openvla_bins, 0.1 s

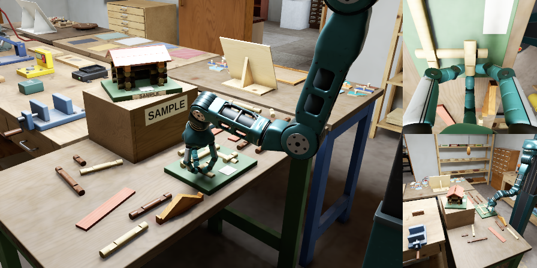R -9 106 1142, 0 90 44, 30 42 -86, 18, tips 0 -18 152, 17 10 152, -12 7 150. Base. Camera 648, 1 -90 -44

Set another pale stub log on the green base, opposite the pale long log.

128 129 128 129 128 127 5 128 128 128 128 128 128 128 128 128 128 128 128
